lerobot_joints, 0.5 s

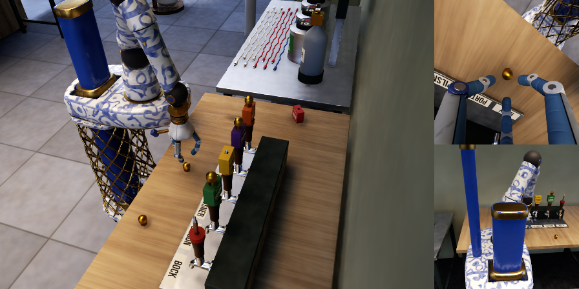R joints 60 28 24 137 -35 20 -99, 307 -189 88, 0 0 -100, -8 100 -1, 46, tips 0 -31 147, 27 15 146, -27 16 146. Torso joints 571. Base. Camera 766 -1020 941, -28 70 -66, 94 34 -4
{"j1.pos": 59.5, "j2.pos": 28.2, "j3.pos": 24.4, "j4.pos": 137.0, "j5.pos": -35.0, "j6.pos": 20.0, "j7.pos": -99.0, "grip.pos": 32, "thumb_x.pos": 0.0, "thumb_y.pos": -30.9, "thumb_z.pos": 146.8, "index_x.pos": 27.3, "index_y.pos": 15.2, "index_z.pos": 146.3, "middle_x.pos": -26.6, "middle_y.pos": 15.6, "middle_z.pos": 146.5, "t1.pos": 571.4, "forward.pos": 0.0, "left.pos": 0.0, "turn_left.pos": 0.0}

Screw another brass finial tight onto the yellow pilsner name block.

{"j1.pos": 48.1, "j2.pos": 36.3, "j3.pos": 11.9, "j4.pos": 136.1, "j5.pos": -43.0, "j6.pos": 10.4, "j7.pos": -90.6, "grip.pos": 28, "thumb_x.pos": 0.0, "thumb_y.pos": -26.2, "thumb_z.pos": 146.3, "index_x.pos": 24.3, "index_y.pos": 14.3, "index_z.pos": 145.9, "middle_x.pos": -24.1, "middle_y.pos": 13.4, "middle_z.pos": 146.0, "t1.pos": 571.5, "forward.pos": 0.0, "left.pos": 0.0, "turn_left.pos": 0.0}
